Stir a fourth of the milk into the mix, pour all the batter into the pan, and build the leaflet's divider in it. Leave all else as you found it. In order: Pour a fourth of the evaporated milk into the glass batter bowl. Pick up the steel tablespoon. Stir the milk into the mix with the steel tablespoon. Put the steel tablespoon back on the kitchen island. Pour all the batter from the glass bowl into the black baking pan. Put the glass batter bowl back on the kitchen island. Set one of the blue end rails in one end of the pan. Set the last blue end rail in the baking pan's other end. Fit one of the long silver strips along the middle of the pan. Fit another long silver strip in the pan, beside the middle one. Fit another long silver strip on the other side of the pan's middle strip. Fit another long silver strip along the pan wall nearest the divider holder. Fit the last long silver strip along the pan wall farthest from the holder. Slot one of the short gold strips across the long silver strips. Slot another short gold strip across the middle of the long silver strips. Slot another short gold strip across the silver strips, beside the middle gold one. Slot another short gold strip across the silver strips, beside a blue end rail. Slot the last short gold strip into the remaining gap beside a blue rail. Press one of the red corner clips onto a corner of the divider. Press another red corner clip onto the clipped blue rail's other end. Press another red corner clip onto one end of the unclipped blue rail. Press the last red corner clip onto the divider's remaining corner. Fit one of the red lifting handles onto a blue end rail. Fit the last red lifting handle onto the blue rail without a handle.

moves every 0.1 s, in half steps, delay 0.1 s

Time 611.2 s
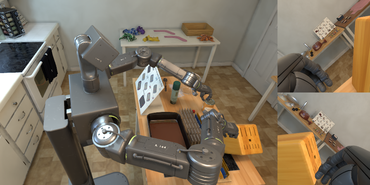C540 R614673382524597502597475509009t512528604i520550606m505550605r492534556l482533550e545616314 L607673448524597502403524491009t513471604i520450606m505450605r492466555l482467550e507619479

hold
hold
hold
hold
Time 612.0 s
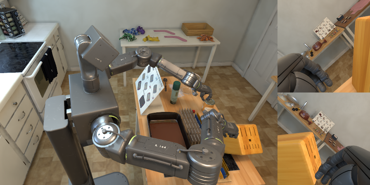C540 R614673382524597502597475509009t512528604i520550606m505550605r492534556l482533550e545616314 L607673448524597502403524491009t513471604i520450606m505450605r492466555l482467550e507619479

hold
hold
hold
hold
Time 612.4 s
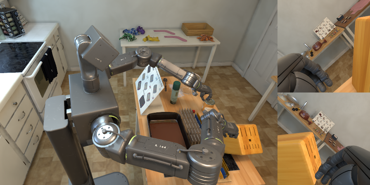C540 R614673382524597502597475509009t512528604i520550606m505550605r492534556l482533550e545616314 L607673448524597502403524491009t513471604i520450606m505450605r492466555l482467550e507619479

hold
hold
hold
R497504501 L495504502
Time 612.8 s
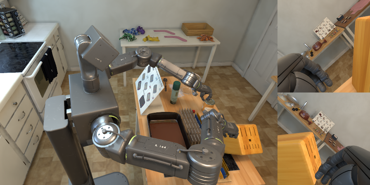C540 R614673382524597502597475509009t512528604i520550606m505550605r492534556l482533550e545616314 L607673448524597502403524491009t513471604i520450606m505450605r492466555l482467550e507619479

R497514501e502516505 L495514502e502520496
R497528501e502532505 L496530500e502536496
R497544501e501550503 L497544501e502552496
R497556501e503560503 L497556501e504562495
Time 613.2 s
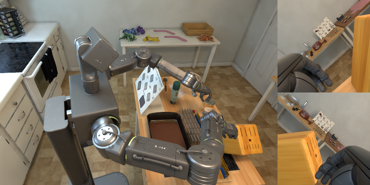C540 R614676382524597502597475509009t512528604i520550606m505550605r492534556l482533550e545619314 L606676448524597502403524491009t513471604i520450606m505450605r492466555l482467550e507621479

R496566500e503564503 L497566501e504566495
R496562500e502560505 L496562500e504562495
R496558500e502558505 L496558500e504560495
R497554501e502556505 L496554500e502558496
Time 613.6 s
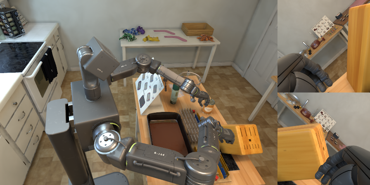C540 R614686382524597502597476509009t512528604i520550606m505550605r492534556l482533550e545629314 L607686448524597502403524491009t513471604i520450606m505450605r492466555l482467550e507631479

R497554501e502558505 L496554500e502560496
R497554501e502558505 L496554500e502560496
R497552501e501558503 L497554501e502560496
R497552501e501556503 L497552501e502558496
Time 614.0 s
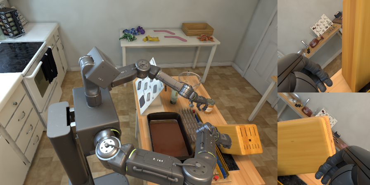C540 R614696382524597502597475509009t512528604i520550606m505550605r492534556l482533550e545639314 L607696448524597502403524491009t513471604i520450606m505450605r492466555l482467550e507641479

R497552501e501556503 L497552501e502558496
R496548500e501554503 L496548500e502556496
R496538500e501546503 L496538500e502548496
Re501532503 L496522500
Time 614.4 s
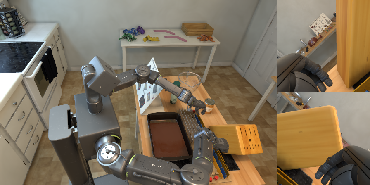C540 R614706382524597502597475509009t512528604i520550606m505550605r492534556l482533550e545648314 L607705448524597502403524491009t513471604i520450606m505450605r492466555l482467550e507650479

R498508499
hold
hold
hold
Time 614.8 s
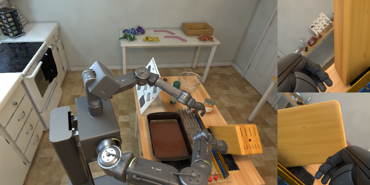C540 R614708382524597502597475509009t512528604i520550606m505550605r492534556l482533550e545652313 L607708448524597502403524491009t513471604i520450606m505450605r492466555l482467550e507654479

hold
hold
hold
hold
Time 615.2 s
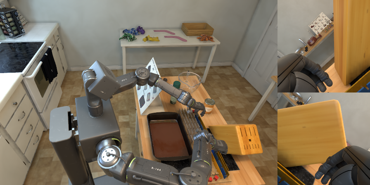C540 R614708382524597502597475509009t512528604i520550606m505550605r492534556l482533550e545652313 L607708448524597502403524491009t513471604i520450606m505450605r492466555l482467550e507654479

hold
hold
R497498501
hold
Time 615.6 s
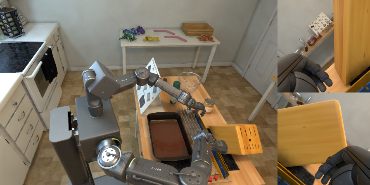C540 R614708382524597502597475509009t512528604i520550606m505550605r492534556l482533550e545652313 L607708448524597502403524491009t513471604i520450606m505450605r492466555l482467550e507654479

hold
hold
hold
hold
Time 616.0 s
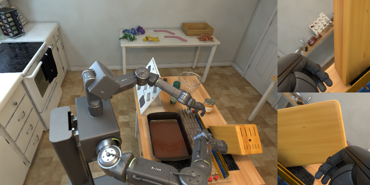C540 R614708382524597502597475509009t512528604i520550606m505550605r492534556l482533550e545652314 L607708448524597502403524491009t513471604i520450606m505450605r492466555l482467550e507654479

hold
hold
hold
hold
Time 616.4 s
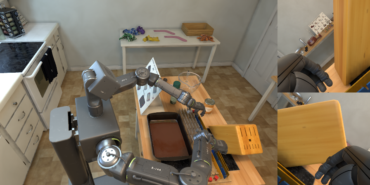C540 R614708382524597502597475509009t512528604i520550606m505550605r492534556l482533550e545652314 L607708448524597502403524491009t513471604i520450606m505450605r492466555l482467550e507654479

hold
hold
hold
hold
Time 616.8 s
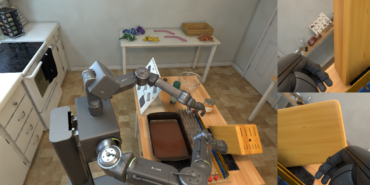C540 R614708382524597502597475509009t512528604i520550606m505550605r492534556l482533550e545652314 L607708448524597502403524491009t513471604i520450606m505450605r492466555l482467550e507654479

hold
hold
hold
hold
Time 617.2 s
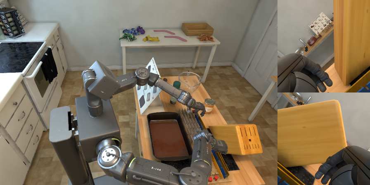C540 R614708382524597502597475509009t512528604i520550606m505550605r492534556l482533550e545652314 L607708448524597502403524491009t513471604i520450606m505450605r492466555l482467550e507654479

hold
hold
hold
hold
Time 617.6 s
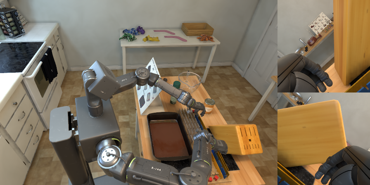C540 R614708382524597502597475509009t512528604i520550606m505550605r492534556l482533550e545652314 L607708448524597502403524491009t513471604i520450606m505450605r492466555l482467550e507654479

hold
R517528492500500504500t500501500i500499500m500499500 L515528511500500504500t500499500i500502500m500501500
R535556485499500506500t500504499i499497499m500498499 L532558521499498508500t500497499i499503499m500502499
R543576482499500506500t501510497i499494498m500496498r500500498l500500499 L541580525500498511500t501490497i499506498m500505498r500500498l500500498
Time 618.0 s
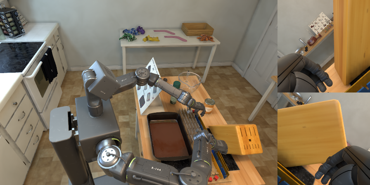C540 R614709382524597502597476509009t512528604i520550606m505550605r492534556l482533550e545652314 L607709448523597502403523491009t513471604i520450606m505450605r492466555l482467550e508655478

R540578483500500504500t500501500i500499500m500499500r499500500l501500500e512536527 L538582522499498508500t500499500i499500500m500501500r500500501l500500499
R525570489r499500500 L524572515500500504500i500499501r500500501l501500500
R510556493r500500501l500500501 L509558509r500500501l500500501
R499534497 L499536506
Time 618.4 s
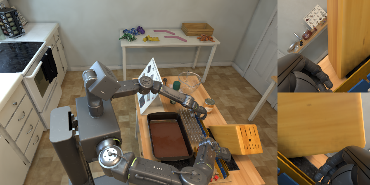C540 R622723379520598502598480509002t513532604i520547605m505548605r491534555l482533550e547659317 L614723452517599501402517491002t513467604i519453605m505452605r492466555l482467549e512666469

Ri500501500
R497504501 L495504502
hold
hold
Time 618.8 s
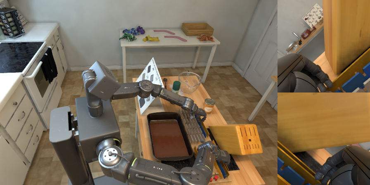C540 R622727378520598502597479509005t512531604i520548605m505548605r492534556l482533550e547661318 L615728453517598502402517491005t513469604i520452606m505452605r492466556l482467550e513670467

hold
hold
hold
L494498504
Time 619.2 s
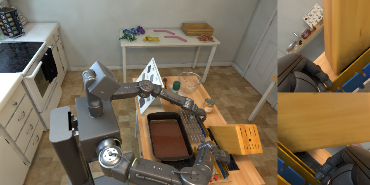C540 R622727379520598502597479509005t512531604i520549605m505548605r492534556l482533550e547661318 L615728453518598502402518491005t513469604i520452606m505452605r492466556l482467550e513669467

R497498503
hold
hold
hold
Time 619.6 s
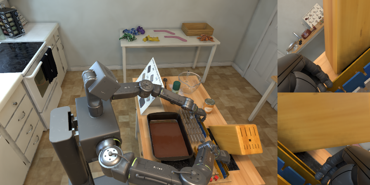C540 R622727379520598502597479509005t512531604i520549605m505548605r492534556l482533550e547661318 L615728453518598502402518491005t513469604i520452606m505452605r492466556l482467550e513669467

hold
hold
hold
hold
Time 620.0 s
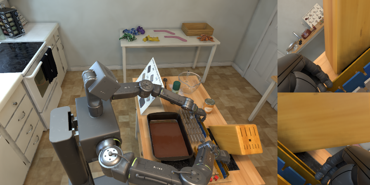C540 R622727379520598502597479509005t512531604i520549605m505548605r492534556l482533550e547661319 L615728453518598502402518491005t513469604i520452606m505452605r492466556l482467550e513669467

hold
hold
hold
hold
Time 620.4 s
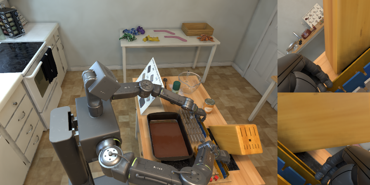C540 R622727379520598502597479509005t512531604i520549605m505548605r492534556l482533550e547661319 L615728453518598502402518491005t513469604i520452606m505452605r492466556l482467550e513669467

hold
hold
hold
hold
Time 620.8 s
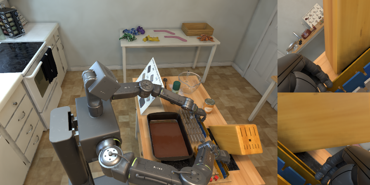C540 R622727379520598502597479509005t512531604i520549605m505548605r492534556l482533550e547661319 L615728453518598502402518491005t513469604i520452606m505452605r492466556l482467550e513669467

hold
hold
hold
hold
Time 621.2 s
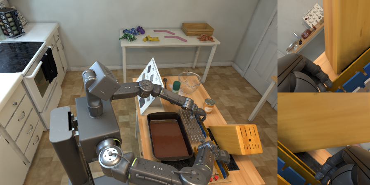C540 R622727379520598502597479509005t512531604i520549605m505548605r492534556l482533550e547661319 L615728453518598502402518491005t513469604i520452606m505452605r492466556l482467550e513669467

hold
hold
hold
hold
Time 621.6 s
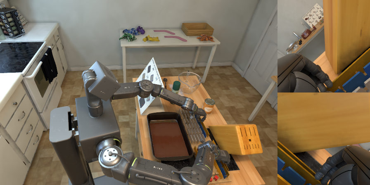C540 R622727379520598502597479509005t512531604i520549605m505548605r492534556l482533550e547661319 L615728453518598502402518491005t513469604i520452606m505452605r492466556l482467550e513669467

hold
hold
hold
hold
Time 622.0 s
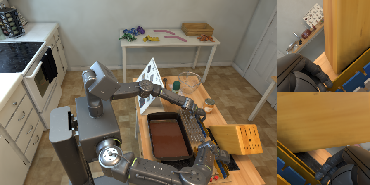C540 R622727379520598502597479509005t512531604i520549605m505548605r492534556l482533550e547661319 L615728453518598502402518491005t513469604i520452606m505452605r492466556l482467550e513669467

hold
hold
hold
hold
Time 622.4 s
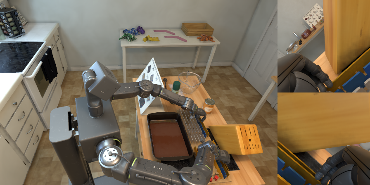C540 R622727379520598502597479509005t512531604i520549605m505548605r492534556l482533550e547661319 L615728453518598502402518491005t513469604i520452606m505452605r492466556l482467550e513669467

hold
hold
hold
hold
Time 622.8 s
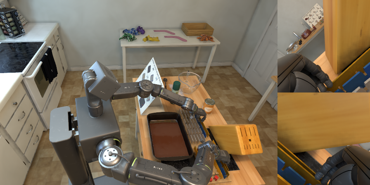C540 R622727379520598502597479509005t512531604i520549605m505548605r492534556l482533550e547661319 L615728453518598502402518491005t513469604i520452606m505452605r492466556l482467550e513669467

hold
hold
hold
hold
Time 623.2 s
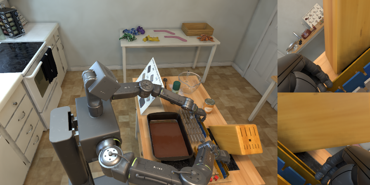C540 R622727379520598502597479509005t512531604i520549605m505548605r492534556l482533550e547661319 L615728453518598502402518491005t513469604i520452606m505452605r492466556l482467550e513669467

hold
hold
hold
hold
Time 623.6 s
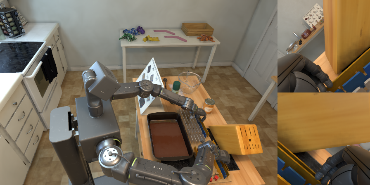C540 R622727379520598502597479509005t512531604i520549605m505548605r492534556l482533550e547661319 L615728453518598502402518491005t513469604i520452606m505452605r492466556l482467550e513669467

hold
hold
hold
hold
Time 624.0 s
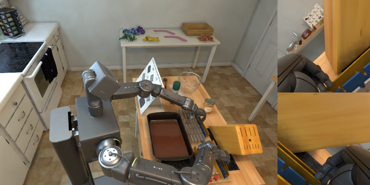C540 R622727379520598502597479509005t512531604i520549605m505548605r492534556l482533550e547661319 L615728453518598502402518491005t513469604i520452606m505452605r492466556l482467550e513669467

hold
hold
hold
hold
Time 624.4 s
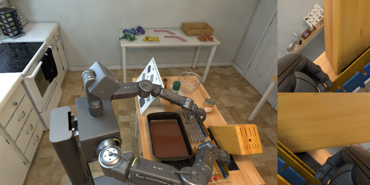C540 R622727379520598502597479509005t512531604i520549605m505548605r492534556l482533550e547661319 L615728453518598502402518491005t513469604i520452606m505452605r492466556l482467550e513669467

hold
hold
hold
hold
